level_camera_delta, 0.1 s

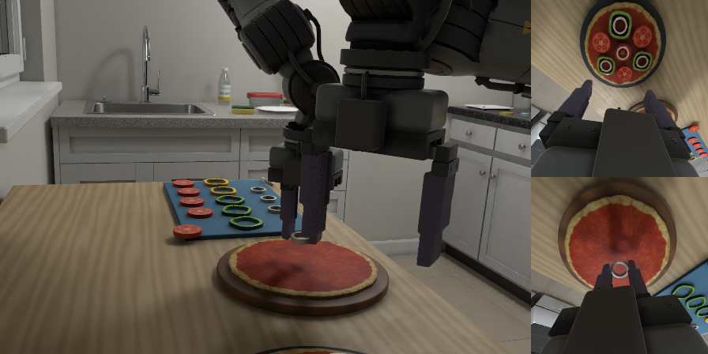R 64 251 734, 0 100 0, -91 0 41, 31. L 94 147 431, 0 100 0, -83 0 56, 94. Base. Camera 1180, 1 23 97, 100 -4 0

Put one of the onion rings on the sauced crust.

R493502457500500500498 L500500500500500500500 B500500500
